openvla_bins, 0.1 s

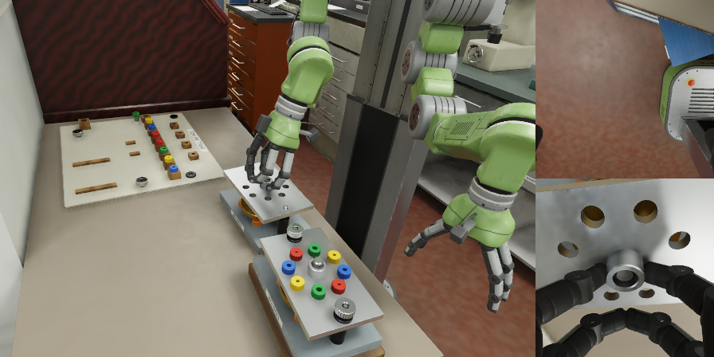R -17 2 773, -38 85 37, 41 51 -75, 20, tips 18 -17 146, 18 19 146, -18 5 141, -18 -4 141. L 319 157 630, -7 84 54, -64 -45 63, 126, tips 18 74 147, 18 -74 147, -18 -74 147, -18 74 147. Base. Camera 520, 7 -84 -53

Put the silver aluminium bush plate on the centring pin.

128 130 129 128 128 128 11 128 128 128 128 128 128 128 128 128 128 128 128 128 128 128 128 128 128 255 128 128 128 128 128 128 128 128 128 128 128 128 128 128 128
